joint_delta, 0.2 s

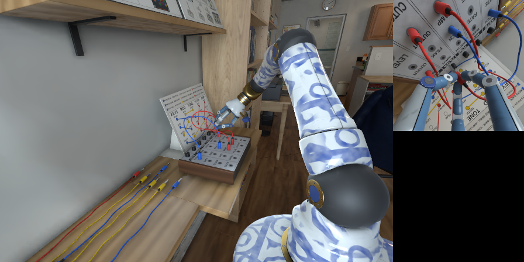R joints 54 41 -5 79 52 69 -114, 505 -373 140, 60 35 -72, 61 39 69, 11, tips 0 -11 146, 14 6 146, -12 5 146. Torso joints 523. Base. Camera 120 356 459, 53 -76 -39, -83 -56 -4

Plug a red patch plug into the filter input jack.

R502508504509506484486489t500500500i497500499m504499498 B500500500
